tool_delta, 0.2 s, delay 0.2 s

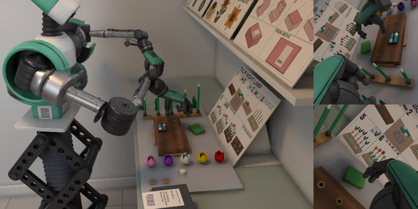R 78 623 1285, 13 99 -4, 96 -11 26, 69, tips 15 6 124, 24 90 125, 7 89 125, -10 41 66, -21 40 59. L -35 539 1512, -6 100 -7, -68 1 73, 12, tips 15 -28 124, 15 -66 125, 6 -44 74, -10 -40 66, -22 -39 60. Base. Camera 723, -1 40 91, 100 2 0

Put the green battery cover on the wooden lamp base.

R500577528512509483488t501509500i500495500m500495500r500500498l500500499 L500500500500500500501t500501500i500500500m500500500r500499500l500500500
